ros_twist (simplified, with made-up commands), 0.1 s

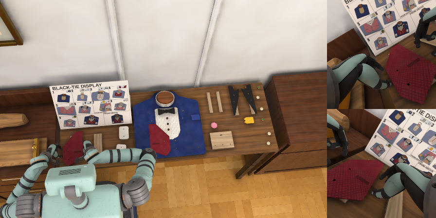R 375 45 898, 2 32 -95, 100 1 2, 20, tips 13 16 104, 13 62 105, 6 37 62. L 372 181 900, 3 -32 -95, -100 -3 -2, 21, tips 13 -16 105, 13 -63 106, 6 -36 62. Base. Camera -231 -275 2761, 40 -7 -91, -11 -99 3

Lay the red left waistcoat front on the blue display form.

right_twist: {linear: {x: 0.000, y: 0.000, z: 0.000}, angular: {x: 0.00, y: 0.00, z: 0.00}}
right_gripper: {position: 0.020}
right_thumb: {thumb_x: 0.000, thumb_y: 0.000, thumb_z: 0.000}
right_index: {index_x: 0.000, index_y: 0.000, index_z: 0.000}
right_middle: {middle_x: 0.000, middle_y: 0.000, middle_z: 0.000}
left_twist: {linear: {x: -0.001, y: 0.010, z: -0.001}, angular: {x: 0.00, y: 0.00, z: 0.00}}
left_gripper: {position: 0.021}
left_thumb: {thumb_x: 0.000, thumb_y: 0.000, thumb_z: 0.000}
left_index: {index_x: 0.000, index_y: 0.000, index_z: 0.000}
left_middle: {middle_x: 0.000, middle_y: 0.000, middle_z: 0.000}
cmd_vel: {linear: {x: 0.000, y: 0.000}, angular: {z: 0.00}}
